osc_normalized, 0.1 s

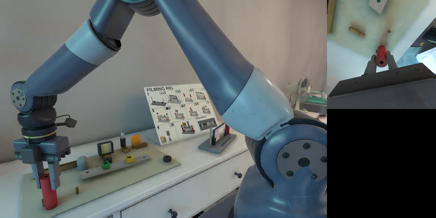R 460 326 987, 1 1 -100, -68 -73 -1, 29. Base. Camera -45 331 1263, 79 -58 -21, -59 -80 -1

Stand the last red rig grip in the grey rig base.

[-0.001, 0.002, 0.028, 0.000, 0.000, 0.000, 0.65, 0.000, 0.000, 0.000]
